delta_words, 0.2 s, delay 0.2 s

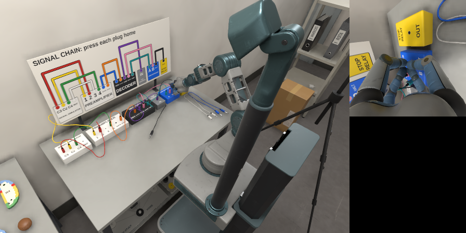R 50 884 1191, -41 70 59, -30 50 -81, 6, tips 0 -16 155, 9 0 152, 0 9 152, -15 0 155. Base. Camera 965, 4 70 72, 100 -6 0

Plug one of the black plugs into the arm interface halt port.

R right 1 down 23 near 3 tipnear 5 tipright 3 close 6t500524485i472500477m500471477r535500473 B500500500
